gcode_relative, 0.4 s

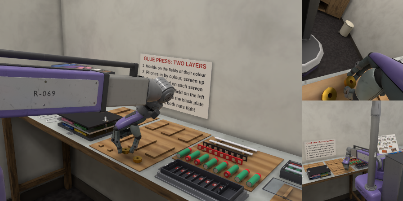R 571 68 837, 0 0 -100, -64 77 0, 22, tips 15 29 122, 24 65 123, 6 65 123, -8 28 65, -17 31 57. Base. Camera 0 -559 1237, 71 65 -27, 68 -74 2

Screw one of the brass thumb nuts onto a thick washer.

G91 G1 X27.0 Y69.2 Z27.8 A0.4 B-0.2 C-9.6 S6.7
M100 (ring) -0.8 1.5 -1.5
